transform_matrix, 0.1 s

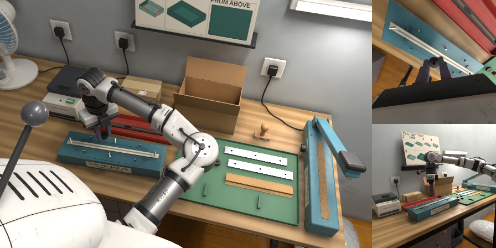R 655 181 135, -1 -1 -100, 78 -63 0, 23. Base. Camera 58 -219 945, 66 14 -74, 26 -97 5
matrix: 0.626 0.780 -0.010 0.655 0.780 -0.626 -0.007 0.181 -0.011 -0.003 -1.000 0.135; gripper: 0.023
base: 0.000 0.000 0.000

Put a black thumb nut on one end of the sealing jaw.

matrix: 0.481 0.877 -0.008 0.650 0.877 -0.481 -0.004 0.237 -0.008 -0.005 -1.000 0.131; gripper: 0.017
